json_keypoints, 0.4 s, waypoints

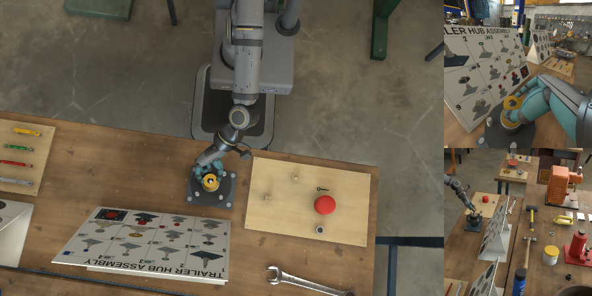R 535 -63 153, 60 13 -79, 21 -98 0, 20, tips 14 16 105, 12 61 105, 5 38 53. Base. Camera 685 -26 1172, -23 -1 -97, -8 100 1
{"arm": {"points": [462.9, -79.3, 248.2, 530.4, -43.6, 153.4, 539.0, -82.9, 153.2], "thumb": [13.5, 16.5, 104.6], "index": [11.9, 60.8, 105.5], "middle": [5.2, 37.9, 53.1]}, "base": [0.0, 0.0, 0.000]}

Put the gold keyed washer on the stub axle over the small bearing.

{"arm": {"points": [463.5, -82.5, 240.7, 531.0, -50.8, 145.8, 537.6, -74.8, 145.8], "thumb": [14.5, 28.2, 102.6], "index": [13.4, 49.5, 103.4], "middle": [5.2, 38.0, 53.1]}, "base": [0.0, 0.1, 0.000]}
